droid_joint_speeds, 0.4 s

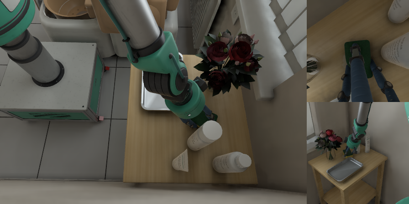R joints 31 44 35 72 -94 -12 55, 823 -401 28, 49 -5 -87, 16 -98 15, 57. Torso joints 161. Camera 646 -593 655, 1 37 -93, 100 1 2

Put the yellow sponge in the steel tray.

[-0.01, -0.11, 0.15, -0.07, 0.20, 0.15, 0.10, 0.56, 0.000]
